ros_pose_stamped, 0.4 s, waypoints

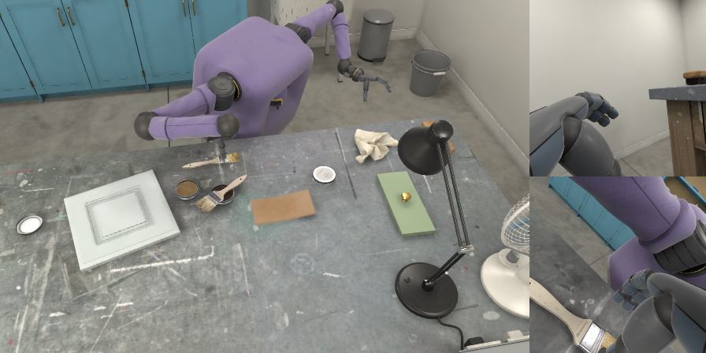R 234 -407 966, 0 0 -100, -77 64 0, 65, tips 17 0 106, 26 80 107, 7 80 107. L 492 367 841, 66 -39 -64, -74 -47 -48, 83, tips 17 15 102, 26 -96 105, 7 -96 105. Camera 1020 -1233 2010, -40 56 -73, 81 58 -1
right_pose: {position: {x: 0.2336, y: -0.4073, z: 0.9659}, orientation: {x: 0.426, y: -0.905, z: 0.000, w: 0.002}}
right_gripper: {position: 0.0647}
right_thumb: {thumb_x: 0.0169, thumb_y: -0.0002, thumb_z: 0.1059}
right_index: {index_x: 0.0263, index_y: 0.0801, index_z: 0.1067}
right_middle: {middle_x: 0.0072, middle_y: 0.0801, middle_z: 0.1067}
left_pose: {position: {x: 0.4922, y: 0.3673, z: 0.8409}, orientation: {x: -0.745, y: 0.514, z: -0.424, w: 0.031}}
left_gripper: {position: 0.0826}
left_thumb: {thumb_x: 0.0169, thumb_y: 0.0150, thumb_z: 0.1022}
left_index: {index_x: 0.0263, index_y: -0.0961, index_z: 0.1046}
left_middle: {middle_x: 0.0072, middle_y: -0.0961, middle_z: 0.1046}

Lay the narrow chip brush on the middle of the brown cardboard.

right_pose: {position: {x: 0.2372, y: -0.4072, z: 0.9130}, orientation: {x: 0.425, y: -0.905, z: -0.001, w: -0.002}}
right_gripper: {position: 0.0649}
right_thumb: {thumb_x: 0.0169, thumb_y: -0.0008, thumb_z: 0.1059}
right_index: {index_x: 0.0263, index_y: 0.0798, index_z: 0.1068}
right_middle: {middle_x: 0.0072, middle_y: 0.0809, middle_z: 0.1067}
left_pose: {position: {x: 0.4923, y: 0.3673, z: 0.8410}, orientation: {x: -0.745, y: 0.514, z: -0.424, w: 0.031}}
left_index: {index_x: 0.0263, index_y: -0.0961, index_z: 0.1043}
left_middle: {middle_x: 0.0072, middle_y: -0.0961, middle_z: 0.1048}
